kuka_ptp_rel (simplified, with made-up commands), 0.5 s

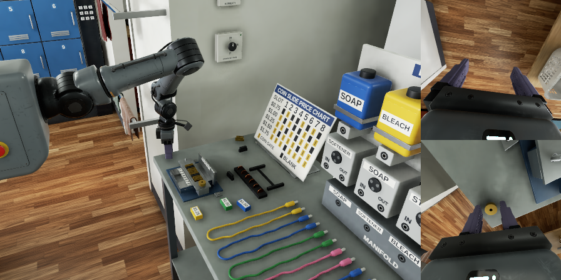R joints 17 106 -55 114 -50 0 32, 256 -556 21, 0 0 -100, -95 30 0, 41. L joints 33 -12 -13 74 -9 -108 25, 579 58 33, 0 0 -100, 0 100 0, 94. Torso joints 557. Base. Camera -916 -289 786, 80 -31 -51, -37 -93 -1

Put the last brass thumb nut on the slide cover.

R: PTP_REL {A1 -0.24, A2 -0.63, A3 0.06, A4 -0.23, A5 -0.14, A6 -0.62, A7 0.00}
R: GRIP(0.5)
